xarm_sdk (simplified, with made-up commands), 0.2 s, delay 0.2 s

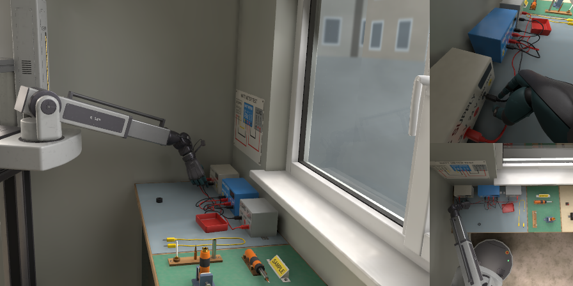R 621 442 34, 37 46 -81, 31 -88 -35, 4, tips 15 32 121, 16 65 123, 6 36 87, -9 32 78, -18 32 70. Base. Camera 857 -1565 678, -10 97 -22, 99 11 4
arm.set_servo_cartesian([621.5, 442.2, 34.3, -156.3, -28.1, 7.9])
arm.set_gripper_position(33)
arm.move_thumb(15.4, 31.8, 121.5)
arm.move_index(15.6, 64.7, 122.6)
arm.move_middle(5.9, 36.1, 86.6)
arm.move_ring(-8.7, 31.7, 78.1)
arm.move_little(-18.3, 32.1, 70.3)
base.move(0.0, 0.0, 0.0)

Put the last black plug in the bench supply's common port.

arm.set_gripper_position(0)
arm.move_thumb(14.8, 38.5, 122.0)
arm.move_index(15.8, 60.2, 122.2)
arm.move_middle(5.6, 36.4, 87.0)
arm.move_ring(-9.1, 31.2, 77.3)
arm.move_little(-18.2, 32.4, 71.4)
